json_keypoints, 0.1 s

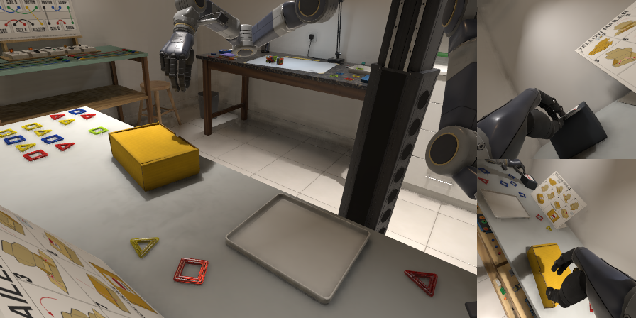R 489 -293 994, 4 3 -100, 74 67 5, 31, tips 15 24 125, 23 70 126, 6 70 126, -10 40 66, -22 39 60. L 656 590 882, 83 22 -52, -50 -14 -86, 0, tips 16 -43 123, 27 -54 125, 7 -55 125, -10 -40 64, -21 -39 57. Base. Camera 861 470 1209, -53 -71 -47, -81 59 3
{"right": {"points": [484.4, -296.5, 1113.5, 470.2, -309.8, 992.3, 508.3, -275.5, 995.0], "thumb": [15.3, 23.7, 124.6], "index": [23.3, 69.7, 125.8], "middle": [6.2, 70.4, 125.7], "ring": [-9.7, 40.3, 66.4], "little": [-21.6, 39.0, 60.0]}, "left": {"points": [556.7, 563.4, 944.1, 650.8, 588.7, 873.3, 660.8, 591.5, 890.4], "thumb": [16.0, -43.0, 123.3], "index": [27.4, -53.7, 125.1], "middle": [6.9, -55.0, 125.5], "ring": [-9.6, -40.1, 63.6], "little": [-20.8, -38.8, 57.4]}, "base": [0.0, 0.0, 0.000]}

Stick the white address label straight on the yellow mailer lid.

{"right": {"points": [485.1, -296.0, 1113.4, 470.9, -309.0, 992.2, 508.9, -274.8, 994.9], "thumb": [15.5, 23.9, 125.0], "index": [23.3, 69.6, 125.9], "middle": [6.2, 70.3, 125.7], "ring": [-9.8, 40.4, 65.7], "little": [-21.6, 39.0, 59.3]}, "left": {"points": [554.4, 562.0, 951.4, 649.0, 587.5, 881.5, 658.9, 590.2, 898.6], "thumb": [19.4, -73.0, 106.0], "index": [19.1, -36.2, 116.6], "middle": [4.6, -36.0, 114.1], "ring": [-9.6, -40.1, 60.6], "little": [-20.1, -38.8, 55.8]}, "base": [0.1, -0.1, 0.000]}
